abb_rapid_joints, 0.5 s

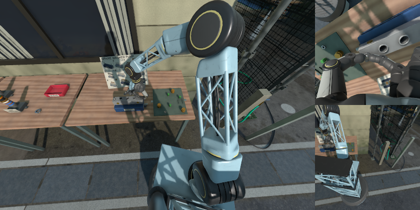R joints -22 37 34 102 -26 49 -9, 510 488 955, -1 0 -100, 22 98 0, 10, tips 0 -19 158, 30 124 157, 0 14 161, -30 125 157. Torso joints 485. Base. Camera 11 220 1626, 56 13 -82, 23 -97 0
MoveAbsJ [-21.8,37.0,34.4,101.9,-26.2,49.5,-9.2], vmax, fine, tool0;
g_MoveTo 9.7;
Set_thumb [0.0,-18.9,157.8];
Set_index [30.3,124.5,157.2];
Set_middle [0.0,14.1,160.8];
Set_ring [-30.3,124.6,156.9];
Set_torso [485.2];
Set_base [0.0,0.0,0.0];

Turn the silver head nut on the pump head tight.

MoveAbsJ [-30.9,34.2,21.4,101.8,-15.8,47.3,39.1], vmax, fine, tool0;
g_MoveTo 0.0;
Set_thumb [0.0,-14.4,155.3];
Set_index [30.3,109.7,168.8];
Set_middle [0.0,6.1,156.2];
Set_ring [-30.3,109.9,168.7];
